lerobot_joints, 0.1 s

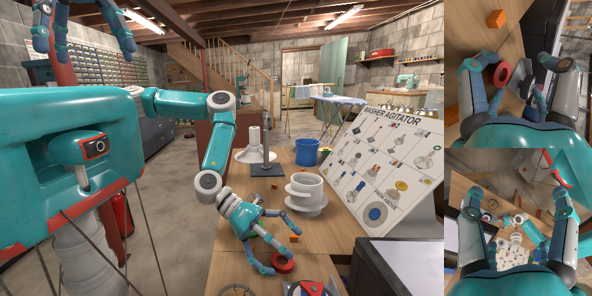R joints 119 36 -48 95 126 -115 11, 287 -48 444, 0 0 -100, 0 100 0, 126, tips 0 -73 123, 72 0 123, 0 72 123, -72 0 123. L joints 84 30 -105 98 7 -62 -20, 575 41 39, 85 -23 -47, 50 60 62, 83, tips 0 48 123, 47 0 123, 0 -48 123, -47 0 123. Torso joints 386. Base. Camera 588 -310 380, -34 89 -30, 94 33 -8
{"right_j1.pos": 119.1, "right_j2.pos": 35.9, "right_j3.pos": -47.6, "right_j4.pos": 95.0, "right_j5.pos": 126.3, "right_j6.pos": -115.2, "right_j7.pos": 11.1, "right_grip.pos": 100, "right_thumb_x.pos": 0.0, "right_thumb_y.pos": -72.6, "right_thumb_z.pos": 123.2, "right_index_x.pos": 72.4, "right_index_y.pos": 0.0, "right_index_z.pos": 123.3, "right_middle_x.pos": 0.0, "right_middle_y.pos": 72.4, "right_middle_z.pos": 123.3, "right_ring_x.pos": -72.4, "right_ring_y.pos": 0.0, "right_ring_z.pos": 123.3, "left_j1.pos": 84.4, "left_j2.pos": 29.8, "left_j3.pos": -105.5, "left_j4.pos": 98.0, "left_j5.pos": 6.9, "left_j6.pos": -62.5, "left_j7.pos": -20.0, "left_grip.pos": 65, "left_thumb_x.pos": 0.0, "left_thumb_y.pos": 48.1, "left_thumb_z.pos": 123.3, "left_index_x.pos": 47.4, "left_index_y.pos": 0.0, "left_index_z.pos": 123.1, "left_middle_x.pos": 0.0, "left_middle_y.pos": -47.9, "left_middle_z.pos": 123.1, "left_ring_x.pos": -47.5, "left_ring_y.pos": 0.0, "left_ring_z.pos": 123.2, "t1.pos": 386.4, "forward.pos": 0.0, "left.pos": 0.0, "turn_left.pos": 0.0}

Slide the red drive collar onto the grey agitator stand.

{"right_j1.pos": 119.1, "right_j2.pos": 35.9, "right_j3.pos": -47.6, "right_j4.pos": 94.9, "right_j5.pos": 126.2, "right_j6.pos": -115.2, "right_j7.pos": 11.0, "right_grip.pos": 100, "right_thumb_x.pos": 0.0, "right_thumb_y.pos": -72.5, "right_thumb_z.pos": 123.2, "right_index_x.pos": 72.3, "right_index_y.pos": 0.0, "right_index_z.pos": 123.3, "right_middle_x.pos": 0.0, "right_middle_y.pos": 72.3, "right_middle_z.pos": 123.3, "right_ring_x.pos": -72.3, "right_ring_y.pos": 0.0, "right_ring_z.pos": 123.3, "left_j1.pos": 83.9, "left_j2.pos": 29.0, "left_j3.pos": -105.2, "left_j4.pos": 96.3, "left_j5.pos": 6.6, "left_j6.pos": -62.1, "left_j7.pos": -19.7, "left_grip.pos": 66, "left_thumb_x.pos": 0.0, "left_thumb_y.pos": 48.3, "left_thumb_z.pos": 123.3, "left_index_x.pos": 49.0, "left_index_y.pos": 0.0, "left_index_z.pos": 123.1, "left_middle_x.pos": 0.0, "left_middle_y.pos": -47.9, "left_middle_z.pos": 123.2, "left_ring_x.pos": -47.9, "left_ring_y.pos": 0.0, "left_ring_z.pos": 123.2, "t1.pos": 386.3, "forward.pos": 0.0, "left.pos": 0.0, "turn_left.pos": 0.0}
